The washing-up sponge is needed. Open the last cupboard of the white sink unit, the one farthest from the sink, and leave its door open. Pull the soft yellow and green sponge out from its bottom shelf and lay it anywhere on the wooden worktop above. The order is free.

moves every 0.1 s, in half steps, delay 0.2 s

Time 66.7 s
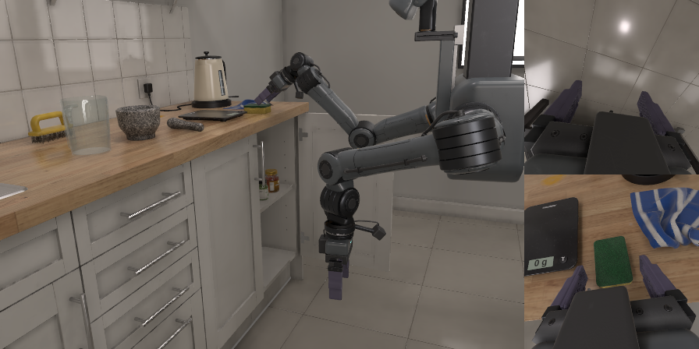C516 R501547699426559534542500591092e592586665 L541638490500600500531500595094e587542440

R565464471512500526500
R548474479507500519500
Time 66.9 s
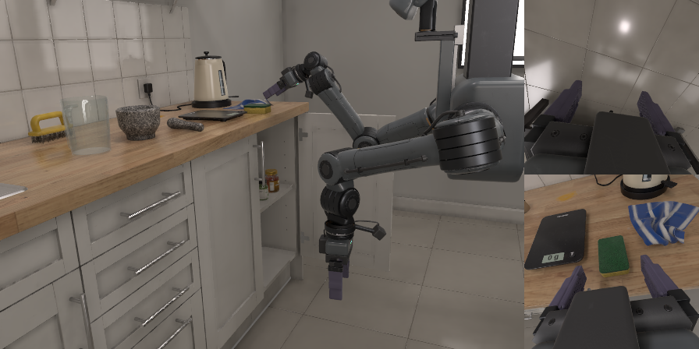C516 R509542695420547537542500591092e596592668 L541638490500600500531500595094e587542440

R524486490505500511500
R505494497
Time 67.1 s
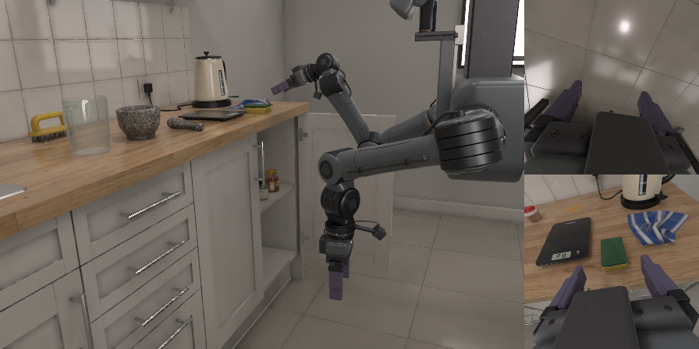C516 R515539692416539538542500591092e599596670 L541638490500600500531500595094e587542440

hold
hold
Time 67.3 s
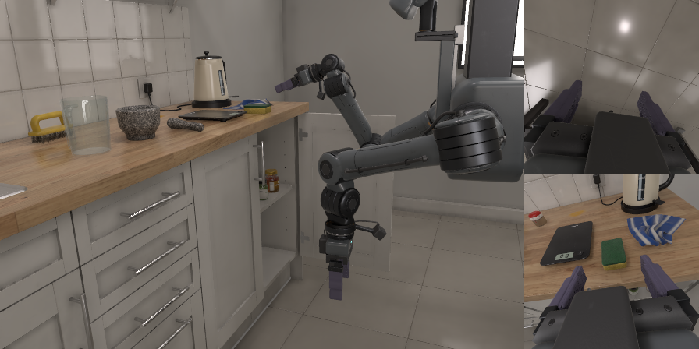C516 R516539692416537539542500591092e600597670 L541638490500600500531500595094e587542440

hold
hold
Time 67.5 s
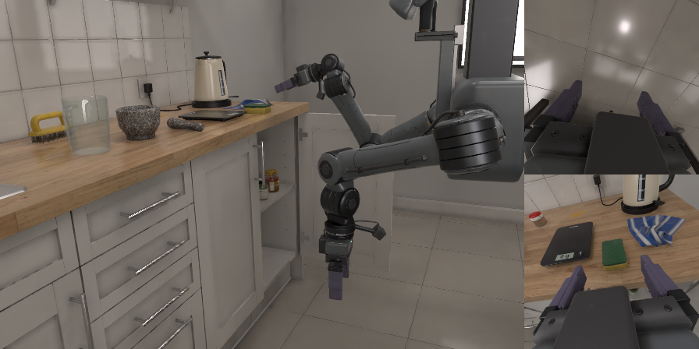C516 R516538692416537539542500591092e600596670 L541638490500600500531500595094e587542440

hold
hold
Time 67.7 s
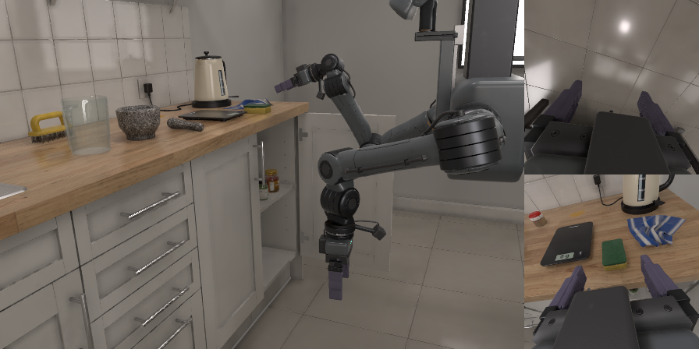C516 R516538692416537539542500591092e600596670 L541638490500600500531500595094e587542440

hold
hold
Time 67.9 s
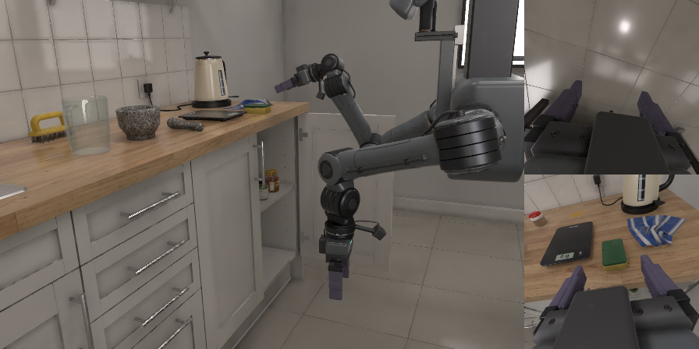C516 R516538692416537539542500591092e600596670 L541638490500600500531500595094e587542440

hold
hold
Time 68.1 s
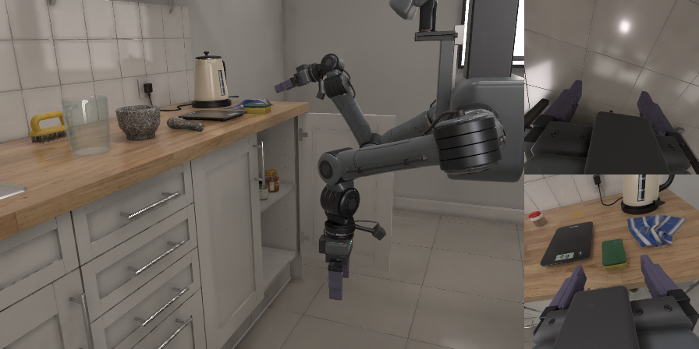C516 R516538692416537539542500591092e600596670 L541638490500600500531500595094e587542440

done
